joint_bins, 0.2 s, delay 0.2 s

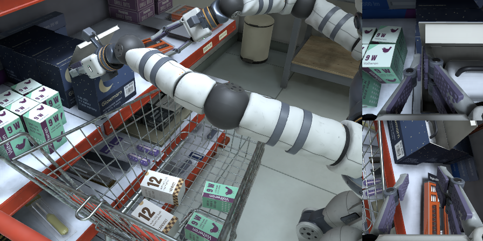R joints 126 26 88 84 69 47 -15, 634 -12 480, 74 42 -52, 65 -26 72, 47. L joints 126 19 74 40 87 37 24, 773 214 470, 86 -7 -50, -8 -100 0, 2. Torso joints 391. Camera 144 797 939, 37 -69 -62, -89 -47 0

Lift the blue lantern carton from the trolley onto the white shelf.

128 128 128 128 128 128 128 99 127 126 129 123 130 128 125 27 128
